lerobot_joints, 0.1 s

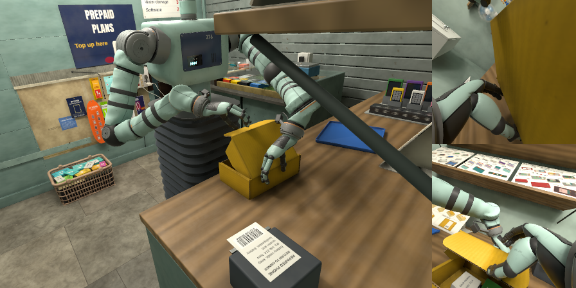R joints -1 28 -22 139 24 -59 64, 393 -111 1034, 43 53 -73, 87 -3 49, 50, tips 13 9 105, 18 71 105, 3 72 105. L joints 65 0 -43 39 95 -74 -36, 519 -105 915, 0 0 -100, -2 100 0, 70, tips 12 1 105, 17 -81 106, 4 -81 105. Torso joints 339. Base. Camera 908 -609 1311, -72 55 -43, 63 77 -6
{"right_j1.pos": -0.9, "right_j2.pos": 28.2, "right_j3.pos": -22.3, "right_j4.pos": 139.0, "right_j5.pos": 23.7, "right_j6.pos": -58.9, "right_j7.pos": 63.9, "right_grip.pos": 62, "right_thumb_x.pos": 12.7, "right_thumb_y.pos": 8.9, "right_thumb_z.pos": 104.9, "right_index_x.pos": 17.5, "right_index_y.pos": 71.4, "right_index_z.pos": 104.9, "right_middle_x.pos": 2.9, "right_middle_y.pos": 71.8, "right_middle_z.pos": 104.9, "left_j1.pos": 65.2, "left_j2.pos": 0.1, "left_j3.pos": -42.5, "left_j4.pos": 38.9, "left_j5.pos": 94.5, "left_j6.pos": -74.1, "left_j7.pos": -35.9, "left_grip.pos": 86, "left_thumb_x.pos": 12.1, "left_thumb_y.pos": 1.4, "left_thumb_z.pos": 104.7, "left_index_x.pos": 17.3, "left_index_y.pos": -81.0, "left_index_z.pos": 105.9, "left_middle_x.pos": 3.7, "left_middle_y.pos": -80.6, "left_middle_z.pos": 105.2, "t1.pos": 338.7, "forward.pos": 0.0, "left.pos": 0.0, "turn_left.pos": 0.0}

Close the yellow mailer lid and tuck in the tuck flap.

{"right_j1.pos": -2.9, "right_j2.pos": 27.9, "right_j3.pos": -23.2, "right_j4.pos": 137.7, "right_j5.pos": 21.0, "right_j6.pos": -55.2, "right_j7.pos": 62.5, "right_grip.pos": 63, "right_thumb_x.pos": 11.7, "right_thumb_y.pos": 8.4, "right_thumb_z.pos": 104.9, "right_index_x.pos": 17.6, "right_index_y.pos": 70.8, "right_index_z.pos": 104.8, "right_middle_x.pos": 3.0, "right_middle_y.pos": 71.9, "right_middle_z.pos": 104.9, "left_j1.pos": 65.1, "left_j2.pos": 0.2, "left_j3.pos": -42.5, "left_j4.pos": 39.0, "left_j5.pos": 94.5, "left_j6.pos": -74.0, "left_j7.pos": -35.8, "left_grip.pos": 86, "left_thumb_x.pos": 13.5, "left_thumb_y.pos": 1.1, "left_thumb_z.pos": 104.9, "left_index_x.pos": 17.6, "left_index_y.pos": -80.4, "left_index_z.pos": 106.1, "left_middle_x.pos": 3.7, "left_middle_y.pos": -80.8, "left_middle_z.pos": 105.1, "t1.pos": 338.7, "forward.pos": -0.1, "left.pos": 0.0, "turn_left.pos": 0.0}
